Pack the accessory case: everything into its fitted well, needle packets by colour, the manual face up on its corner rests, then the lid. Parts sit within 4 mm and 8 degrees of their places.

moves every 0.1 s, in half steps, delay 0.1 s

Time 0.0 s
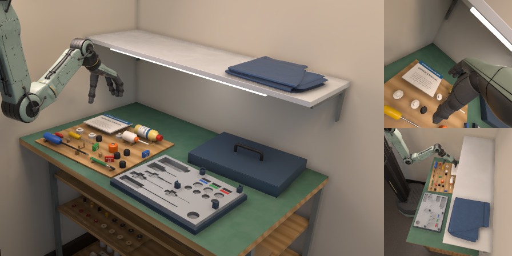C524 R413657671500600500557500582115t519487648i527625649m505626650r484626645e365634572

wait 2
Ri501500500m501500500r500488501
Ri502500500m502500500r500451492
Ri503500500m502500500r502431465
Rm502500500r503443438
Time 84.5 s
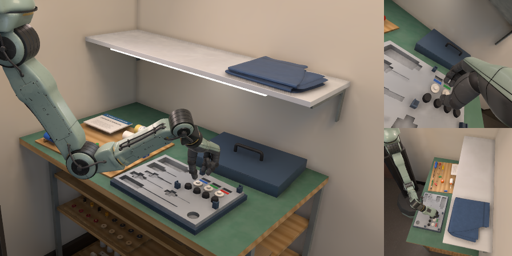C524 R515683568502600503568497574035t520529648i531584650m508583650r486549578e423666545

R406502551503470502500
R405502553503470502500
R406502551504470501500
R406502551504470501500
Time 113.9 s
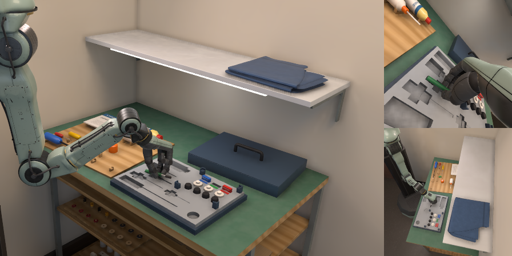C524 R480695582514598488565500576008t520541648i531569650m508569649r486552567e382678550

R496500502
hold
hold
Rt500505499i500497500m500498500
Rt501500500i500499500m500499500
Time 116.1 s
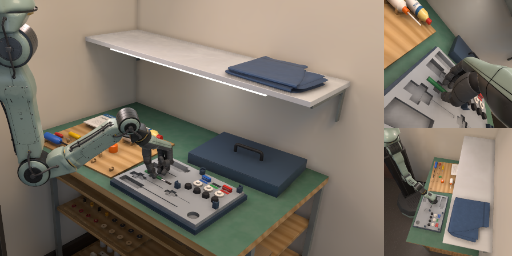C524 R480695582514598488565499576018t519537648i531575650m509575650r486548579e381678549

R471448526501500503500
R449454545
R432472556502498504500
R424492565
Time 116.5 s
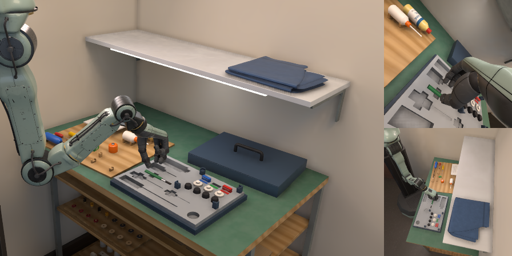C524 R471684589513598489565500576032t519531648i531582650m509582650r486548579e381678550

R423500566502498504500
R423500566504498505500
R421500565506498506500
R421500565504496505500
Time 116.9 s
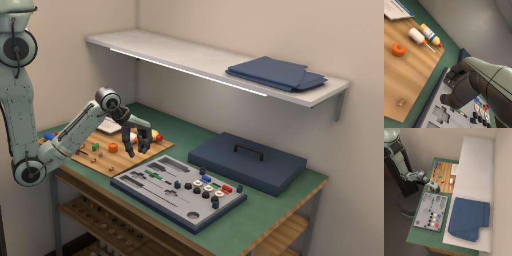C524 R456683602511599490564500577032t519530648i531582650m509582650r486548579e375679548

R423500566504496505500
R423502566504498505500
R423502566504498505500
R423500566504498505500
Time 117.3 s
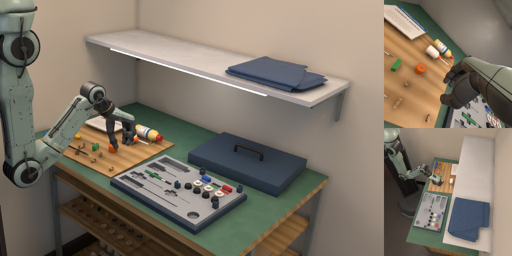C524 R439683617509599492563500578032t519530648i531582650m509582650r486548579e372679546

R423500566506498506500
R421500565506496506500
R421500565504496505500
R423500566504498505500
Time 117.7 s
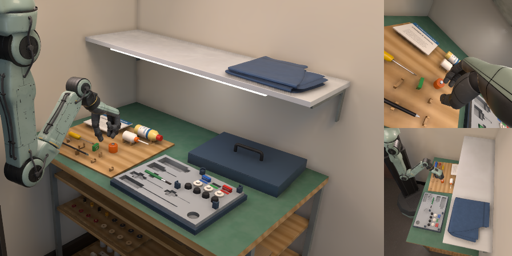C524 R419683634506600496561500579032t519530648i531582650m509582650r486548579e374679548

R423500566504498505500
R423500566503496507500
R423500566503496507500
R424502565504498505500
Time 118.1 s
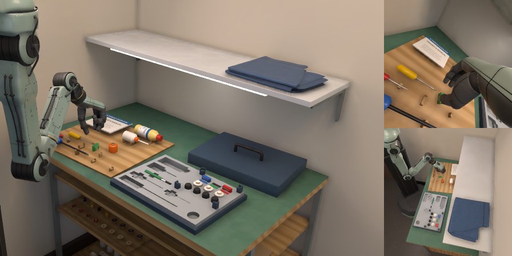C524 R404684646503600497560500580032t519530648i531582650m509582650r486548579e375679554

R429516561504498505500
R439530553504498505500
R462536532
R487536513
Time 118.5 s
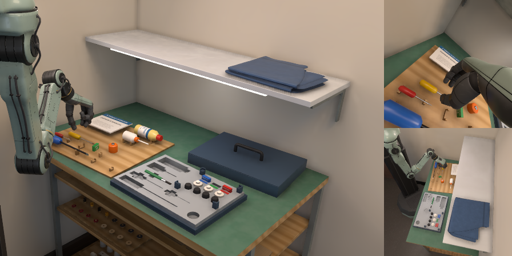C524 R388687660501600499559500581032t519530648i531582650m509582650r486548579e374678562

R499524502
R501510498
hold
hold
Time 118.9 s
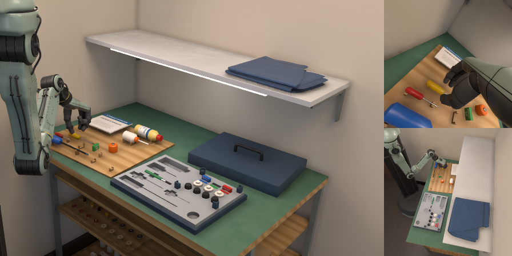C524 R386692662500600500559500581032t519530648i531582650m509582650r486548579e374678560

hold
R488510514
R481522526
R483532522
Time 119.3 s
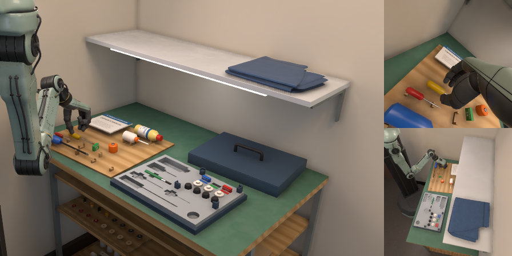C524 R385693663500600500559500581032t519530648i531582650m509582650r486548579e374678561

R491534511
R496522502
hold
hold
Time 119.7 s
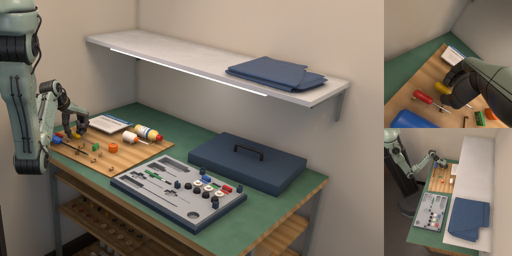C524 R382699666500600500559500581032t519530648i531582650m509582650r486548579e374678561

hold
R500504500t500504500i500496500m500496500
R500508500t500507500i500492500m500493500
R501506498t500510500i500494500m500490500
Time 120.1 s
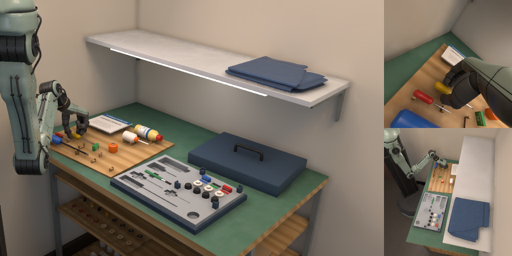C524 R382700666500600500559500581028t519532648i531579650m509579650r486548579e374678560

R500502500t500504500i500494500m500494500
Rt500499500i500498500m499499500
Rt500504498i499496498m499498498r500500499
Rt501510497i499496498m499496497r500500496
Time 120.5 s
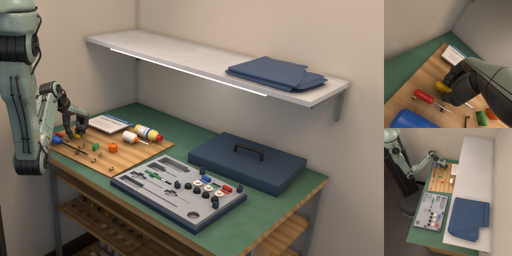C524 R382700666500600500559500581019t519536649i531574651m508574651r486548579e374678560

Rt501513496i499495498m500495497
Rm500496498r500500496
Rm500495499r500500497
Ri499494499r500500497
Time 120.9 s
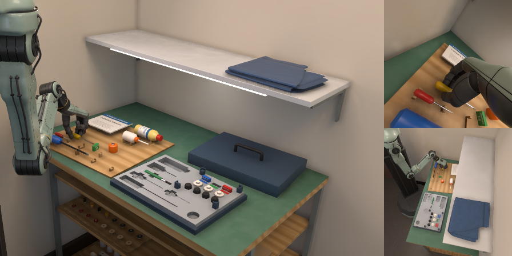C524 R382701666500600500559500581017t519537648i531573650m508574649r486548575e374678560

R500494500r500501497
R500476500
R503454499i499494498r500501497
R510428492
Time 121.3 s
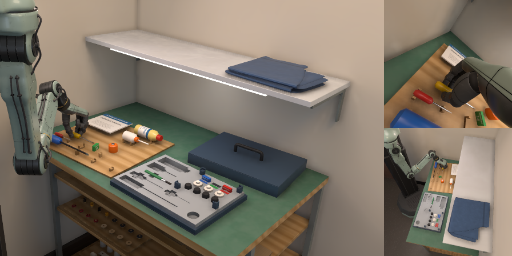C524 R382697666500600500559500581017t519538648i531573650m508574650r486549571e373678562

R520416484r500501497
R544436467
R569466447
R581486436500502500500r500502499
